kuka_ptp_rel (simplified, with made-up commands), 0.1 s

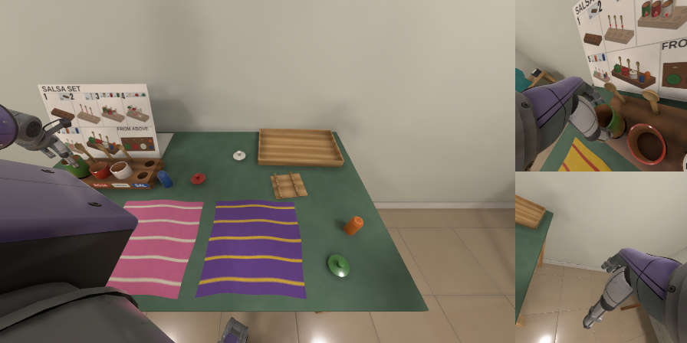R joints 79 90 -41 106 -96 71 -163, 458 -440 313, 0 0 -100, 100 0 0, 96, tips 15 -12 123, 21 106 124, 4 106 125, -13 107 122. L joints 53 100 -79 56 94 -29 52, 211 823 111, 0 0 -100, -18 -98 0, 49, tips 15 -12 124, 23 -76 126, 7 -76 125, -10 -43 56. Torso joints 470. Base. Head 28 48. Camera 137 37 536, 59 31 -74, 47 -88 0

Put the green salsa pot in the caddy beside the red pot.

L: PTP_REL {A1 -0.11, A2 -0.15, A3 -0.14, A4 -0.04, A5 -0.05, A6 0.22, A7 0.21}
L: GRIP(34.2)
